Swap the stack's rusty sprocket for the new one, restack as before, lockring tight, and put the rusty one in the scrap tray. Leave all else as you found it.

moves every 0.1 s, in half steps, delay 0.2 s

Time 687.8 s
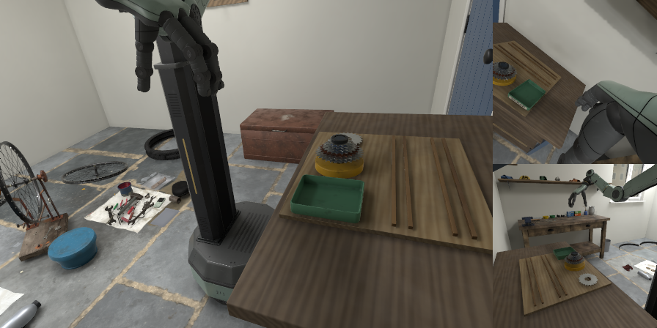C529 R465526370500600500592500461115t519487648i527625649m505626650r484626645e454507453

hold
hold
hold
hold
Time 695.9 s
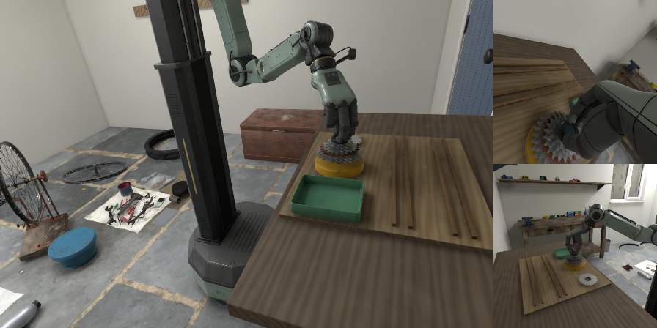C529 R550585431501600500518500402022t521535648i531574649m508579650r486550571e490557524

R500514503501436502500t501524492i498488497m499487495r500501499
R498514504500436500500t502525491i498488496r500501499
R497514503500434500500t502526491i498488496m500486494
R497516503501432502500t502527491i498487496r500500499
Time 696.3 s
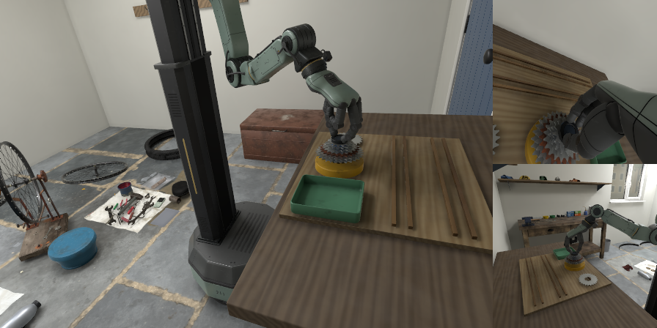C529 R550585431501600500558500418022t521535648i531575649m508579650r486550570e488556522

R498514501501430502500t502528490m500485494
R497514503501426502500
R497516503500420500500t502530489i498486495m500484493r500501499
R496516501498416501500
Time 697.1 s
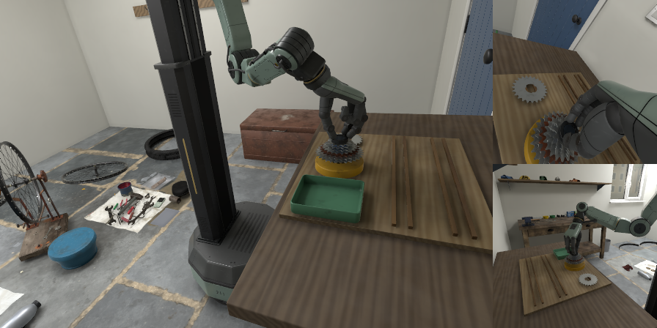C529 R550585431501600500597500524022t521536648i531575649m508579650r486552568e493547497

R497514500501458502500
R497514500501482502500
hold
hold
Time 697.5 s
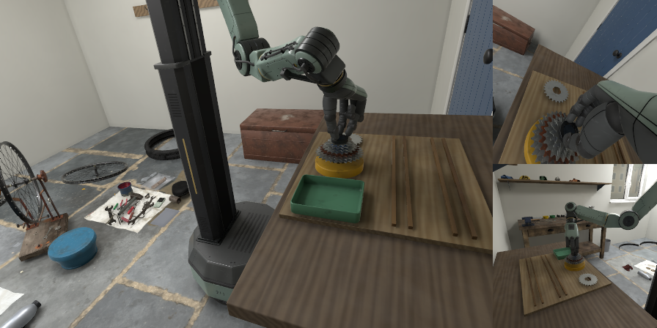C529 R550585431501600500574499567022t521536648i531575649m508579650r486552568e499539485

R497506500t502529489m499484493
R497500500t501518494i498493497m499491495r500499502
Rt500501499i499505500m500502498r500497508
Rt499489500i500513500m500508499r500499508
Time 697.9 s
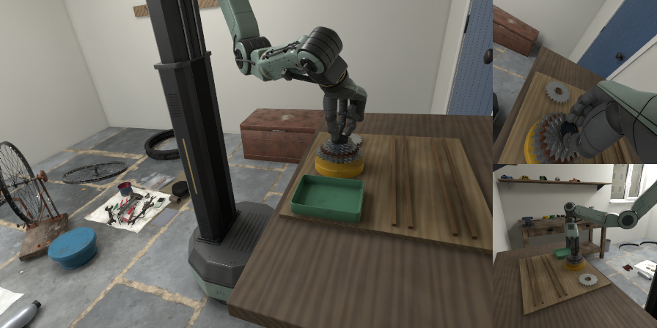C529 R550585431501600501573499569022t520536648i531575649m508579650r486552568e499539485

R499504498497502500500t499486501i500513501m500509500r500499507
R500510500498508501500t499485501m500507501r500499505
R501510502500526500500t500495500i500503500
R500504500500546500500m501500500
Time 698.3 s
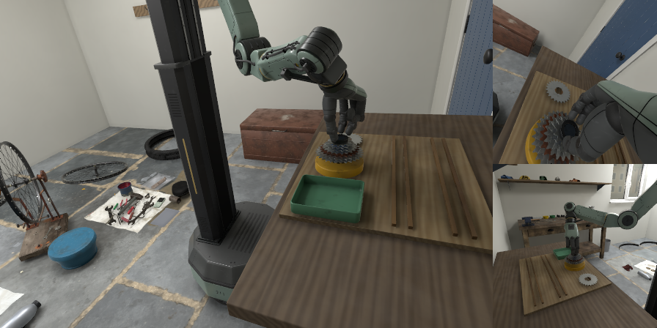C529 R550585431500600500573500568039t519528648i531586650m508586649r486550576e499539485

R497500500500568500500t500502500m500499500
R498500501500582500500
R500500503499586498500
R501500502499584498500
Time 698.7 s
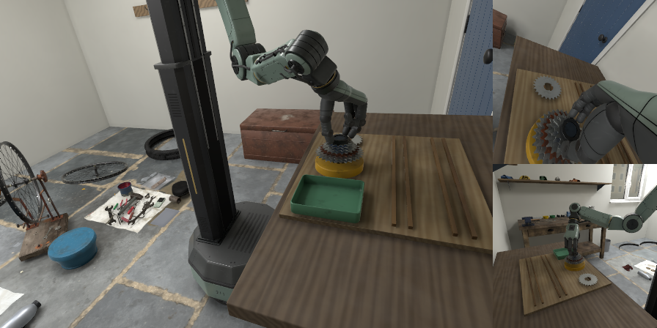C529 R550587431500600500588500547047t519523648i531589650m508589650r486548580e495545493

R501502502500580500500
R503502500500576500500
R500500500498572501500
R500500500498568501500
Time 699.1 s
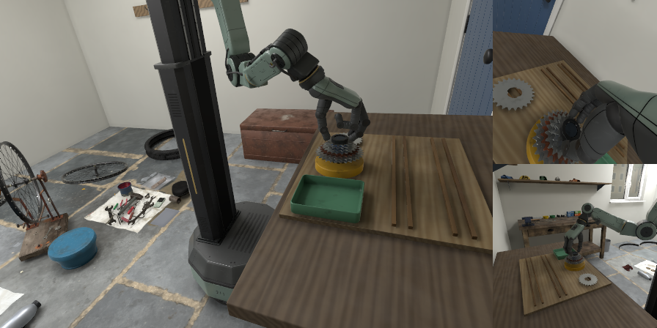C529 R550587431500600501599500484045t519524648i531589650m508588650r486548580e489553510

R501502502498566501500
R501502502498566501500
R500500500498564501500
R500500500500562500500
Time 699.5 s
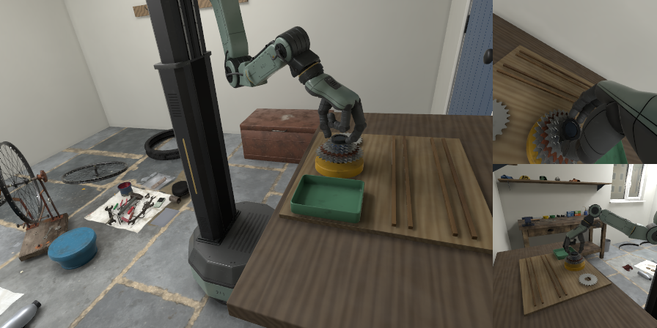C529 R550587431500600501572501430045t519524648i531589650m508588650r486548580e488556521

R502500499500564500500
R503502500498564501500
R503502500500566503500
R500500500501568502500
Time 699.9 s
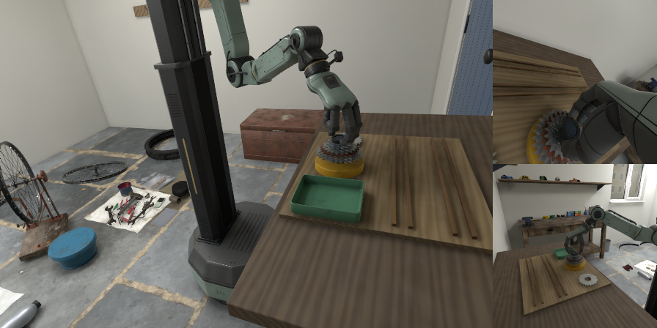C529 R549587431501600501529500404045t519524648i531589650m508588650r486548580e489557525

R500500500501570502500
R502500499501574502500
R503500500501578502500
R501500502501584502500
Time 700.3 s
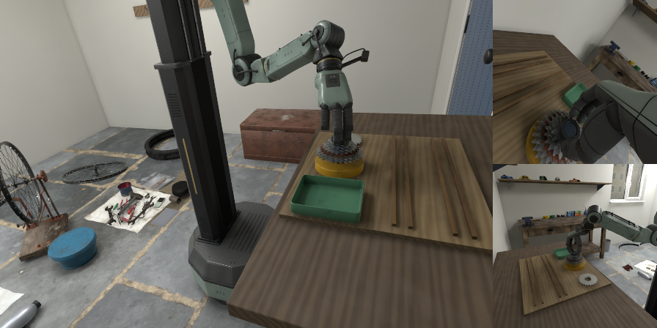C529 R549587431501600500484500401045t519524648i531589650m508588650r486548580e496555522

R500500500503578503500
R502500499503564503500
R500500500501542502500
hold
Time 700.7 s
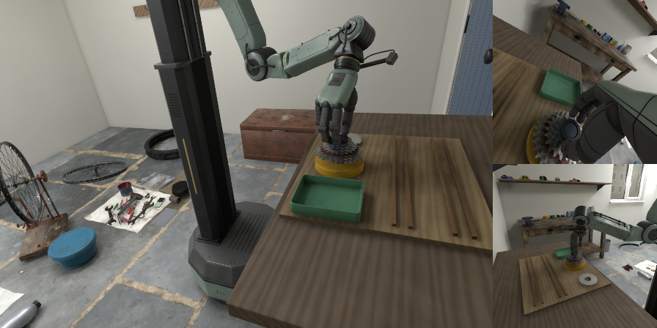C529 R550587431501600499426500433045t519524648i531589650m508588650r486548580e508550512

hold
hold
hold
Rt500503500i500497500m500496500
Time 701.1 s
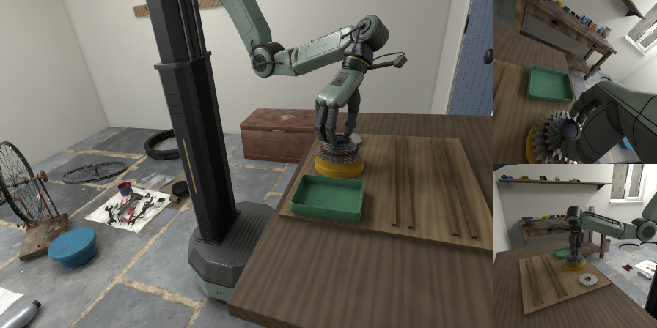C529 R550587431500600500415500448045t519524648i531589650m508588650r486548580e512547509

Rt500507500i500493500m500493500
R500500500500498500500t500510500i500491500m500495500
R500500500500494500500t500499500i500496500m501500500
R500500500500476500500t501502499i500501500m500498499
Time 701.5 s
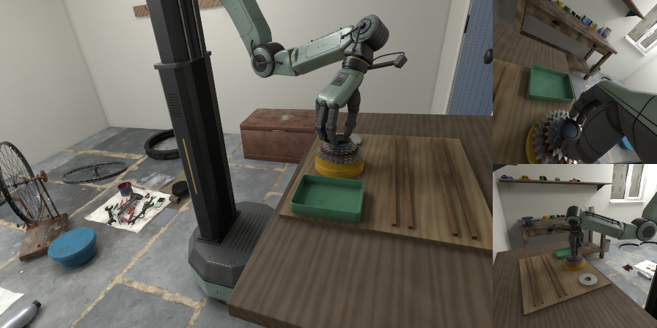C529 R550587431500600500415500448040t519526649i531586650m508585650r486548580e512547509

R500500500500454500500t501507498i499499499m500496498r500500498
R501500502500434500500t501512498i499496499m500494498r500500496
R498500501500422500500t499512498i499495499m500494499
R498500501499420498500i500495499r500500496
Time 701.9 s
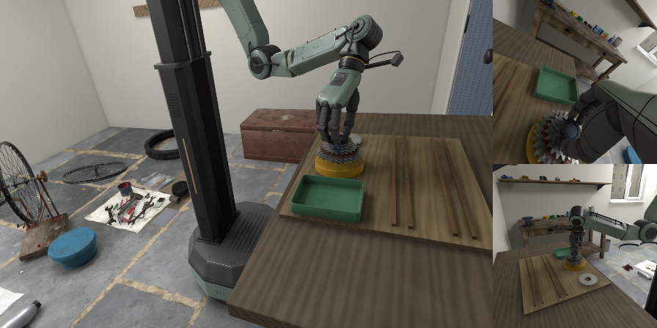C529 R550587431500600500423500437039t520526649i531584650m508584650r486548580e508550512

R498500501499424498500r500500497
R498500501499426498500r500500497
R500500500499430498500m500493498r500501497
R498500501499432498500
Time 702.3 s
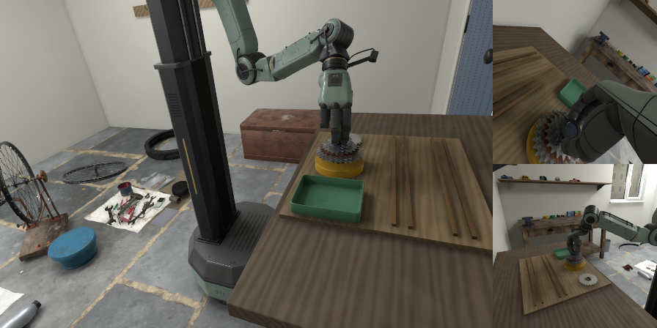C529 R550587431500600501477501403037t521528649i531583650m508584650r486549574e496555521

R497500500500434497500t498511498r500501497
R499500498500436497500
R500500500499436498500r500501497
R497500500499436498500
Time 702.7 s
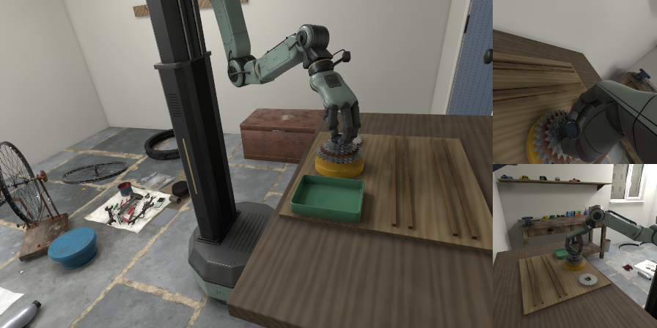C529 R550587431500600500530500404037t520528649i531583650m508584650r486550571e489557525

R499500498502436499500
R499500498502434499500
R499500498502432499500
R499500498502430499500
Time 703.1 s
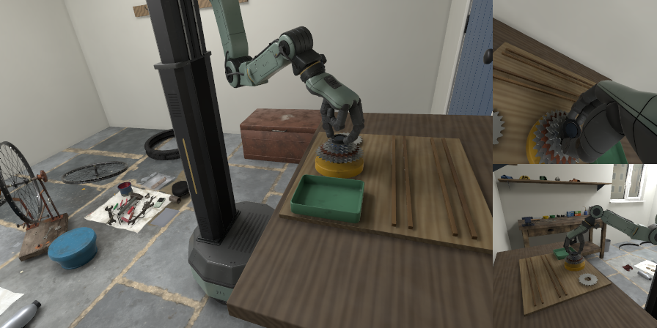C529 R550587431500600500571500430037t520527649i531583650m508584650r486551568e488556521

R499500498502426499500
R499500498502422499500
R499500498500418500500
R499500498501414502500
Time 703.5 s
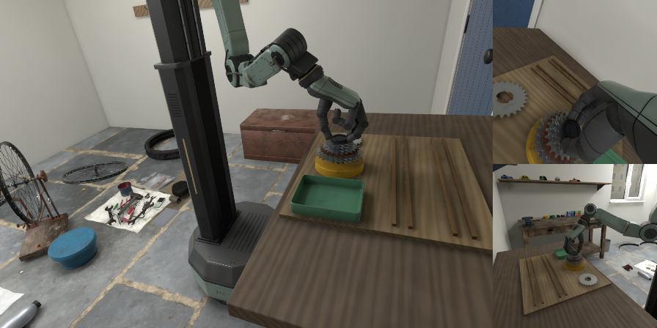C529 R550587431500600500597500477037t520527649i531583650m508584650r486551568e489553510

R499500498503410500500
R500500497503418500500
R500500497503434500500
R500498500503458500500
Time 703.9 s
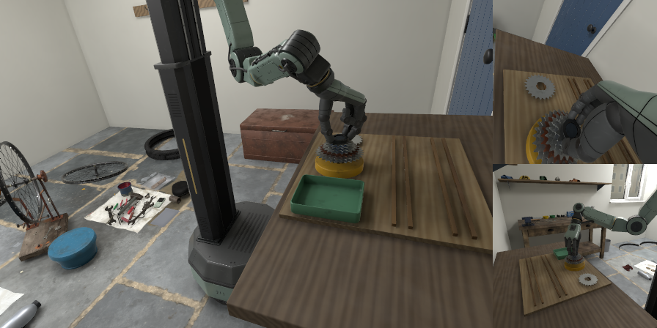C529 R550587431500600499591500541037t520527649i531583650m508584650r486551568e495545494

hold
R500500500500496500500
hold
Rt498510498r500501499
